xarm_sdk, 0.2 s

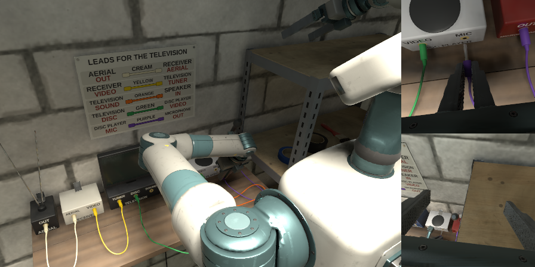R 551 -331 621, 79 14 -59, 7 -99 -14, 128. L 624 -126 42, 45 -1 -89, -1 -100 1, 13. Base. Camera -127 425 817, 74 -43 -52, -48 -87 3
right.set_servo_cartesian([551.1, -330.8, 621.1, -166.5, -52.6, -6.5])
right.set_gripper_position(850)
left.set_servo_cartesian([624.4, -126.3, 42.2, 179.5, -26.8, -0.5])
left.set_gripper_position(86)
base.move(0.0, 0.0, 0.0)

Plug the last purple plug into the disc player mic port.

left.set_servo_cartesian([628.3, -126.5, 42.1, 179.6, -26.8, -0.5])
left.set_gripper_position(0)
base.move(0.2, 0.0, 0.0)
